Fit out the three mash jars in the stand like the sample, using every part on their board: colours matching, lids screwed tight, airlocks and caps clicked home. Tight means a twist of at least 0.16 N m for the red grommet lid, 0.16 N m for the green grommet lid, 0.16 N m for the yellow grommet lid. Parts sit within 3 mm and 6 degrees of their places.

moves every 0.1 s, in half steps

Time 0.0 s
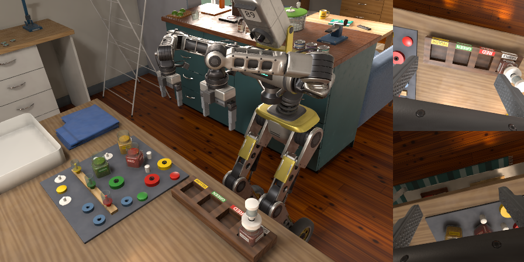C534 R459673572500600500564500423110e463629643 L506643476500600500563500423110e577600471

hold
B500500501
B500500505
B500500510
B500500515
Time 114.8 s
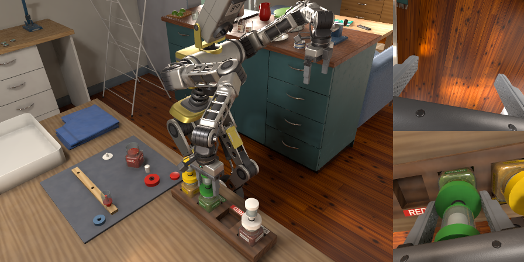C534 R494697455501600499438501578059e521623519 L603643542500600500576500565110e607601613

R497500501502586501500
R499500502502562501500
R499500502502546501500
R497500501502540501500
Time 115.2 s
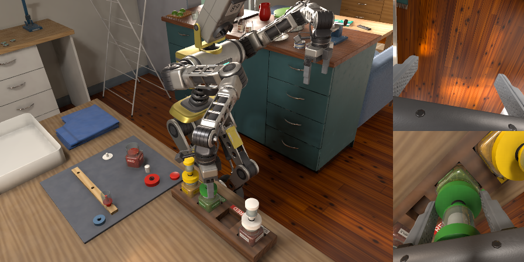C534 R494697455500600500485500599059e522625520 L603643542500600500576500565110e607601613

R497500501500536500500e500500500
R497500501500532500500
R497500501502528501500
R497500501502526501500
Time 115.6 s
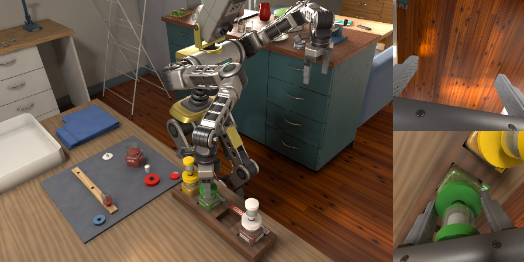C534 R494698455500600500508500600059e522626519 L603643542500600500576500565110e607601613

R499500502500526500500
R499500502500526500500
hold
R499500502500508500500
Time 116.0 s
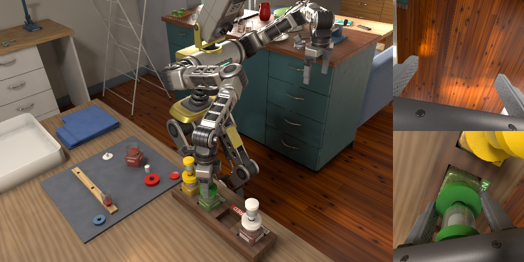C534 R494698455500600500523500597059e523626519 L603643542500600500576500565110e607601613

hold
hold
R499502502500504500513
hold
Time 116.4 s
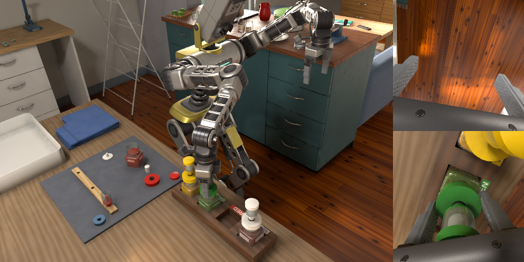C534 R494698455500600500524500597067e523626520 L603643542500600500576500565110e607601613

hold
hold
R500490500
R500470500
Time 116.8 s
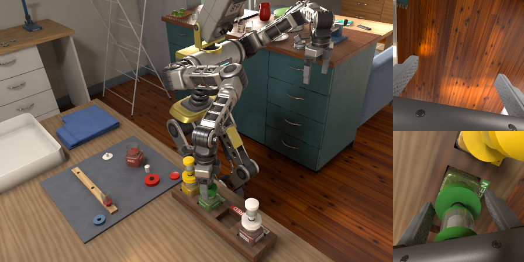C534 R494698455500600500525500597072e523626520 L603643542500600500576500565110e607601613

R500440500
R502410501
R494406499e488452508
R481428498e483460499
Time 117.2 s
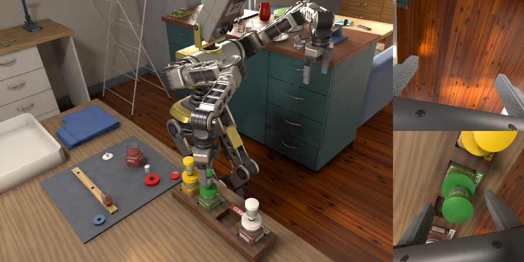C534 R494683455500600499525501597072e521618522 L603643542500600500576500565110e607601613

R454458495500498500500
R416478491500496500500
R390490493502492501495
R377494491500488500500
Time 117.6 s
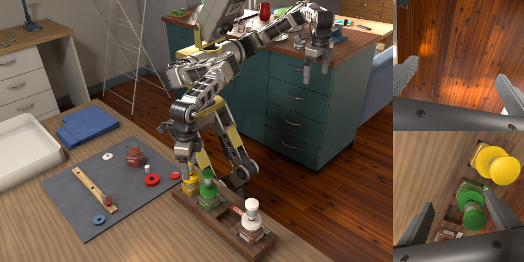C534 R477674454500600500522500598067e514614516 L603643542500600500576500565110e607601613

R378498490500486500496
R378500490499482502500e427484452
R378500490499478502495
R377500491500478500500
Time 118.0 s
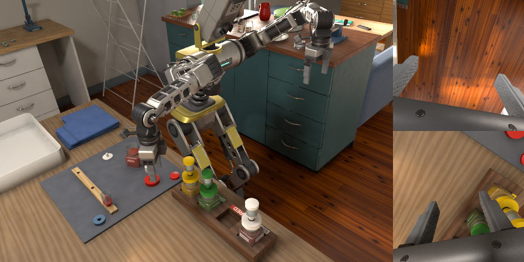C534 R453674452500600500511500599058e498610505 L603643542500600500576500565110e607601613

R375500491500478500500
R375502491499478502500
R380508490499478502500
R380516490499478502500
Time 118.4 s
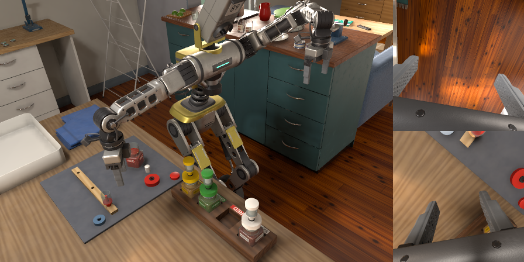C534 R426674450500600500493500600058e477611497 L603643542500600500576500565110e607601613

R386532491498478499497
R398550492498480499500
R420570493499480502500
R448586494499480502500
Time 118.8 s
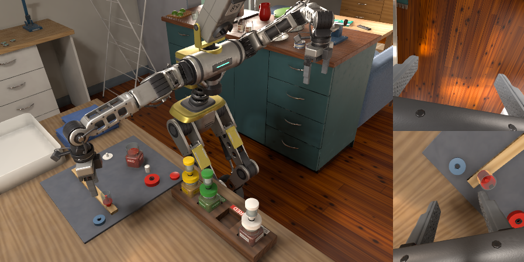C534 R400685448500600500475500597055e456619493 L603643542500600500576500565110e607601613

R471600496499480502500
R490612498499480502500
R498602499498482499500
R501572498498488499500
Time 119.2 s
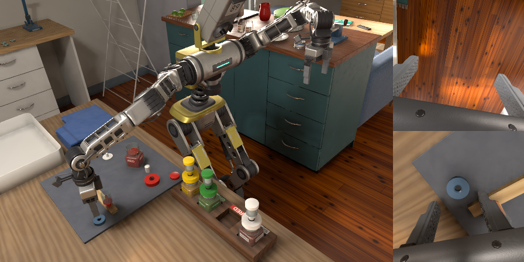C534 R396708448500600500461500592055e450631491 L603643542500600500576500565110e607601613

R500540500500492500500
R502516501
hold
hold
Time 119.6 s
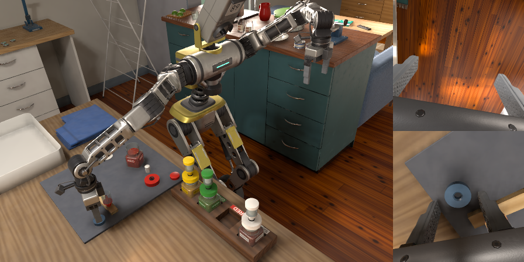C534 R397713448500600500458500591055e449634491 L603643542500600500576500565110e607601613

hold
R501512498
R503526499499500502500
R503530499
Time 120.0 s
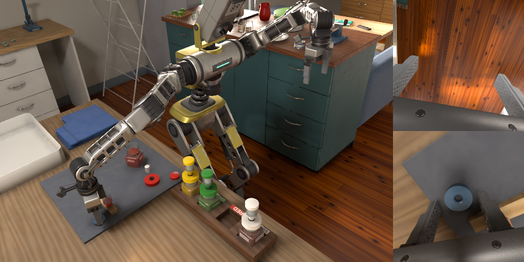C534 R397716448500600500458500591055e449635491 L603643542500600500576500565110e607601613

R501526498
R500518500
R499512502500500500479
hold
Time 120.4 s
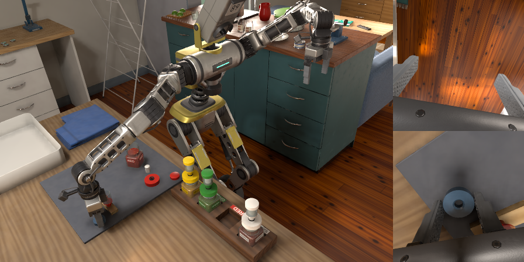C534 R397720448499600500458500591044e449638491 L603643542500600500576500565110e607601613

hold
hold
R500498500
R499480502500500500492e497480501
R493462510
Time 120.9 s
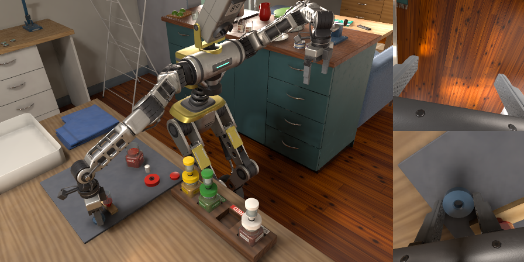C534 R397718448499600500458500591040e448636491 L603643542500600500576500565110e607601613

R475452537
R456452566500498500500
R444468587500494500500
R438486600500490500500
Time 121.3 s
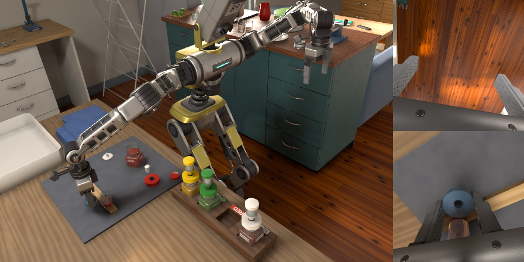C534 R387709464499600499455501589040e447626493 L603643542500600500576500565110e607601613

R445496609500488500500
R457500617502486501500
R472500621502486501500
R485500622503486499500
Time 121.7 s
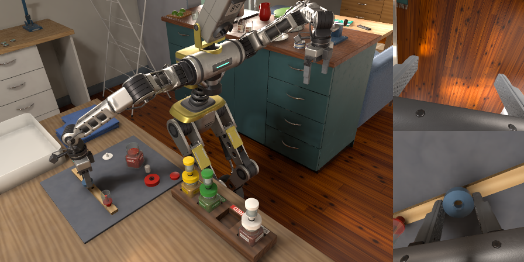C534 R379709489500600499446501584040e442619497 L603643542500600500576500565110e607601613

R496500623501486498500
R504500624500486500500
R513500624502486501500
R516500621502484501500
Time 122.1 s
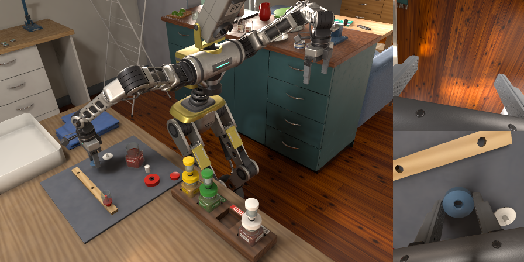C534 R380709513500600499439501579040e438613500 L603643542500600500576500565110e607601613

R516502621500484500500
R515506614500486500500
R512508586503490499500
R508510556503492499500
